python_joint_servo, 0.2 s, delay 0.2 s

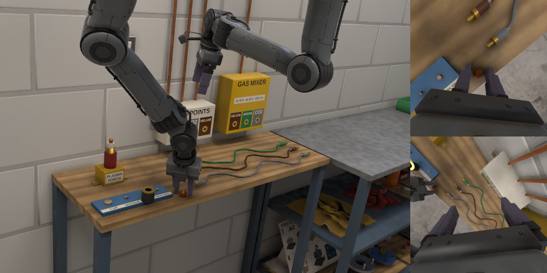R joints -5 2 -10 112 23 -97 105, 426 -212 298, 18 6 -98, 87 -47 13, 94. L joints 36 2 -118 60 -12 -33 -98, 273 -66 22, 22 -26 -94, -76 -65 0, 33. Torso joints 786. Base. Camera -637 682 636, 70 -62 -35, -63 -77 11
right.servo_j([-0.088, 0.041, -0.171, 1.963, 0.407, -1.694, 1.835])
right.gripper.move(0.094)
left.servo_j([0.620, 0.043, -2.058, 1.048, -0.216, -0.575, -1.712])
left.gripper.move(0.033)
torso.move(0.786)
base.move(0.000, 0.000, 0.000)

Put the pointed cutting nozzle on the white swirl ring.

left.gripper.move(0.011)
